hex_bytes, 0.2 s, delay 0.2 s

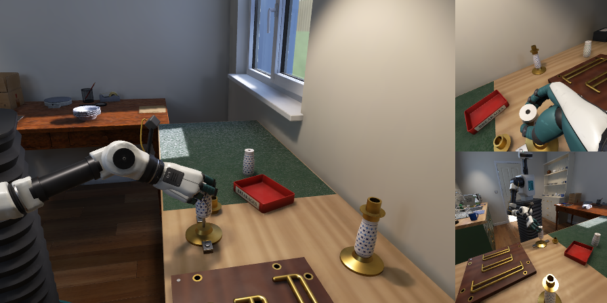R -54 377 706, 36 64 68, 88 0 -47, 29, tips 15 23 124, 24 66 125, 6 70 126, -10 40 58, -21 40 53. Base. Camera 526, 1 37 93, 100 -2 0

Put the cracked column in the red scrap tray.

90D84B6FB7D27FC82ADA28008008008008008008008008007F58147E27FC80B7EA800800800
